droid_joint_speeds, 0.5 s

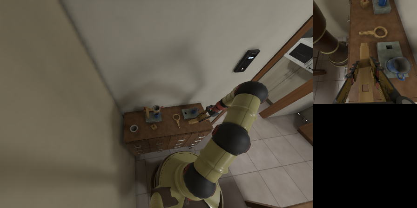R joints 43 43 24 81 25 55 27, 487 -301 106, -1 48 -88, 100 3 0, 33. Torso joints 398. Camera 51 174 1021, 59 -6 -81, -11 -99 0

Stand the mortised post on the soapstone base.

[-0.58, -0.43, 0.08, 0.38, -0.97, -0.79, 1.32, 0.82, 0.000]
